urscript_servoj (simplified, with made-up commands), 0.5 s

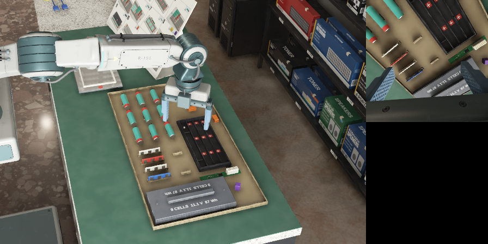R joints -123 -59 -115 72 -52 79 -53, 620 -263 161, 0 0 -100, 84 -54 0, 104. Torso joints 548. Base. Camera 243 -1300 1105, 25 71 -65, 95 -30 4
servoj([-2.1474, -1.0301, -2.0073, 1.2609, -0.9091, 1.3809, -0.9201])
rq_move(14)
set_torso([0.548])
set_base([0.000, 0.000, 0.0000])

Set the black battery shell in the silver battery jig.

servoj([-2.3188, -1.2785, -2.0214, 0.9510, -1.0616, 1.3972, -1.4825])
